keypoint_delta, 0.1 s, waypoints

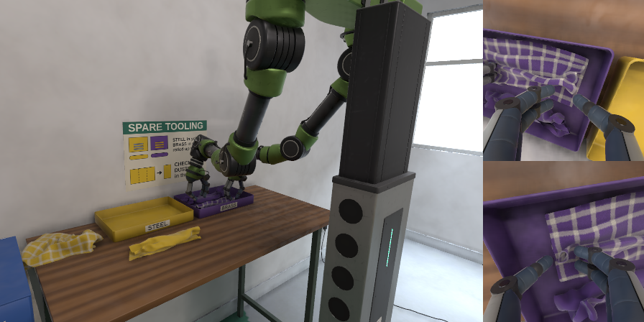R -24 476 1380, -11 99 -5, -78 -12 -61, 30, tips 0 -24 146, 12 23 146, -12 23 147. L -176 428 1233, 12 97 22, -68 25 -69, 26, tips 0 22 145, 12 -21 147, -12 -21 147. Base. Camera 1344, 1 21 98, 100 -4 0

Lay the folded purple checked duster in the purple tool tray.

R501501500495499498502499503t500500500i500500499m500501500 L500501501498501495504499502t500500500i500500500m500500500 B500500500
